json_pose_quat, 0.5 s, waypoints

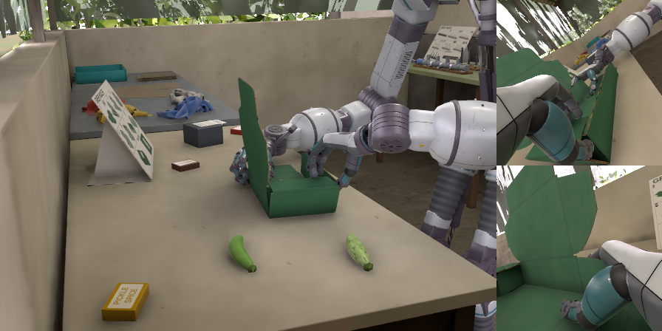R 620 -255 795, 33 77 -54, 91 -12 39, 44, tips 38 33 151, 30 101 155, 6 94 155. L 589 35 866, 11 -38 -92, -8 92 -39, 45, tips 26 -29 153, 30 -97 154, 5 -92 153. Base. Camera 1411 1057 1285, -48 -83 -28, -86 51 -3
{"right": {"position": [0.620, -0.255, 0.795], "rotation": [0.160, -0.599, -0.642, -0.451], "gripper": 0.044, "thumb": [0.038, 0.033, 0.151], "index": [0.030, 0.101, 0.155], "middle": [0.006, 0.094, 0.155]}, "left": {"position": [0.589, 0.035, 0.866], "rotation": [0.048, -0.052, 0.978, -0.197], "gripper": 0.045, "thumb": [0.026, -0.029, 0.153], "index": [0.030, -0.097, 0.154], "middle": [0.005, -0.092, 0.153]}, "base": [0.000, 0.000, 0.000]}

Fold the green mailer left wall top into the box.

{"right": {"position": [0.620, -0.253, 0.783], "rotation": [0.155, -0.597, -0.647, -0.448], "gripper": 0.054, "thumb": [0.022, 0.022, 0.154], "index": [0.030, 0.100, 0.155]}, "left": {"position": [0.625, 0.020, 0.851], "rotation": [0.121, 0.090, 0.951, -0.272], "gripper": 0.021, "thumb": [0.022, -0.040, 0.151], "index": [0.030, -0.092, 0.154], "middle": [0.006, -0.087, 0.153]}}
